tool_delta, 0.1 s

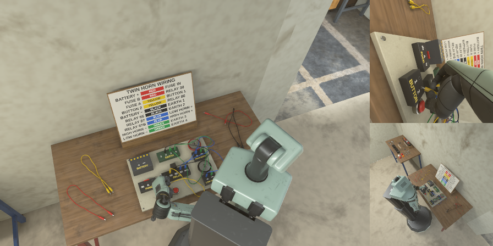R -42 1512 611, 48 78 40, -60 -4 80, 0, tips 22 42 129, 25 65 131, 8 55 75, -13 52 67. Base. Camera 1574, 2 83 56, 100 -3 0

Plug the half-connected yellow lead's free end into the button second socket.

R501500499500498500500t502506497i502493496m500500500r500500500 B500500500
